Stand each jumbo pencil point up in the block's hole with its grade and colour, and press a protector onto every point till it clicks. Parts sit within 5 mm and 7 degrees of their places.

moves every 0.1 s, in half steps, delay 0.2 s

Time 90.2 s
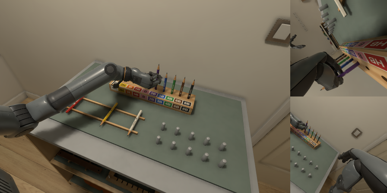C544 R587557293500600501532499595096t517487622i529606623m506607625r482607621e564532184 L518608399569518570431489571006t516465623i525441624m506443624r486457556e402603325

hold
hold
L500498500t503490498
L500494502
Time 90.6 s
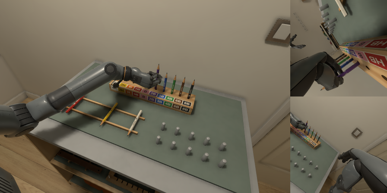C544 R587557293500600501532500595096t517487622i529606623m506607625r482607621e564532184 L517608399569518570431489571006t516465623i525441624m506443624r486457556e402603325

L500490500
L500488498500500498500
L499492496497500496500
L500502498
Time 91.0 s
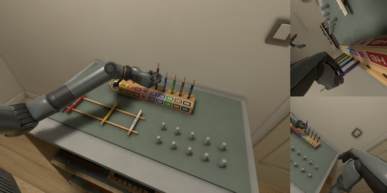C544 R587557294500600501532500595096t517487622i529606623m506607625r482607621e564532184 L517606399569518570431489571006t517464624i525441624m506443624r486457556e402603325

L500510500
L500512500
L500510500
L500510500
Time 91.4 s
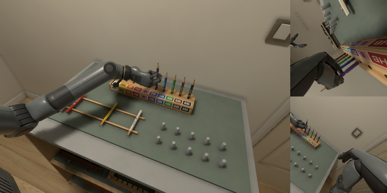C544 R587557294500600501532500595096t517487622i529606623m506607625r482607621e564532184 L517607399569518570431491571006t517464624i525441624m506443624r486457556e402604325

L500512500
L500516500
L500498500
hold
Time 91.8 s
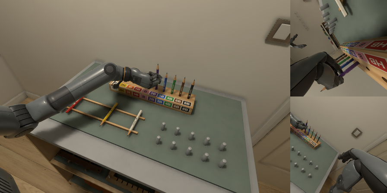C544 R587557293500600501532499595096t517487622i529606623m506607625r482607621e564532184 L517608399570517570431491571006t516465624i525441624m506443624r486457556e402604324

Lm500504499
L500500500
hold
hold
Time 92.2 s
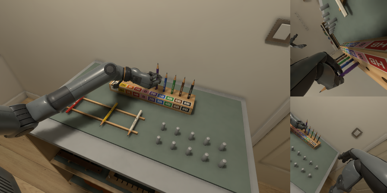C544 R587557294500600500532500595096t517487622i529606623m506607625r482607621e564532184 L517608399569518570431491571006t517465624i525441624m506444624r486457556e402604325

L500498500
L500496500
L498494498501500504500
L497490496503500508500
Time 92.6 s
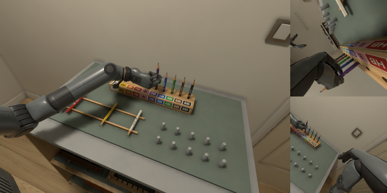C544 R587557294500600501532500595096t517487622i529606623m506607625r482607621e564532184 L517608399569518570431491571006t517465624i525441624m506444625r486457556e402604325

L498494498505500507500
L500504498
L500510498
L500512500
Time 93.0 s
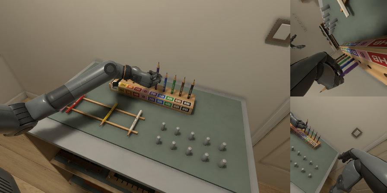C544 R587557293500600501532500595096t517487622i529606623m506607625r482607621e564532184 L517607398569519570431486571006t517465624i525441624m506444625r486457556e401603326

L500512500
L500512500
L500512500
L500500500
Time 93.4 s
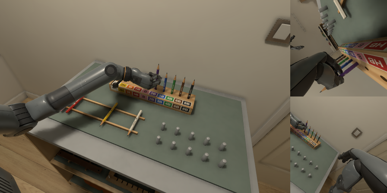C544 R587557293500600501532500595096t517487622i529606623m506607625r482607621e564532184 L517609398569519570431486571006t517465624i525441624m506444625r486457556e401603325

hold
hold
hold
hold
